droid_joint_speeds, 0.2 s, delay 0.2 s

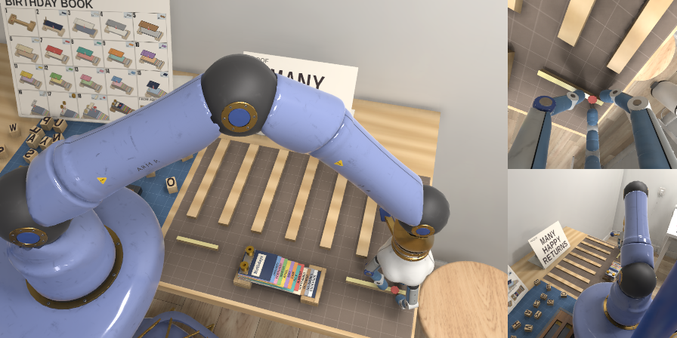R joints 44 58 -13 81 17 43 7, 394 -432 25, 0 0 -100, 34 -94 0, 27, tips 0 -21 147, 18 11 146, -19 11 146. Torso joints 579. Base. Camera -47 -514 896, 46 42 -78, 60 -80 -7

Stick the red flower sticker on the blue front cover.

[0.00, 0.00, 0.00, 0.00, 0.00, 0.00, 0.00, 0.88, 0.000, 0.000, 0.000, 0.000, 0.000, 0.000, 0.007, -0.002, 0.000, 0.000, 0.000, 0.000, 0.00]
